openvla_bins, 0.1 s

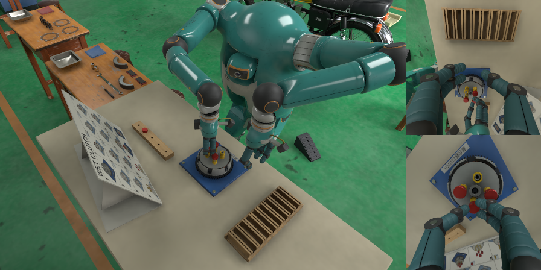R 17 44 980, -1 68 73, 10 73 -68, 10, tips 0 -16 145, 12 12 146, -12 12 146. L 151 76 819, 0 69 72, -76 47 -45, 27, tips 0 23 145, 12 -22 146, -12 -22 146. Base. Camera 848, 1 -69 -72

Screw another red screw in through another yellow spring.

128 128 128 127 159 161 0 128 128 128 128 128 128 128 128 128 128 128 128 128 128 128 56 128 128 128 128 128 128 128 128 128 128 128 128
